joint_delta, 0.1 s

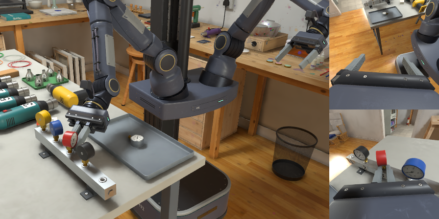R joints 99 26 44 112 1 -36 149, 342 -697 71, 55 -75 -37, -80 -60 0, 12. L joints -5 25 0 85 29 78 70, 463 64 215, -14 -74 -66, -96 27 -11, 110. Torso joints 409. Camera 1061 -972 545, -70 56 -44, 61 79 5

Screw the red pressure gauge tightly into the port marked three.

R404495451504671419427497 L500500500500500501500500
